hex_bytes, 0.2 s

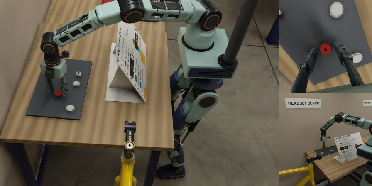R -287 1121 972, 0 100 -1, 96 0 -27, 52. Base. Camera 1167, 6 75 66, 100 -8 0

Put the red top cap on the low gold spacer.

8057FC802800800800E98800800800
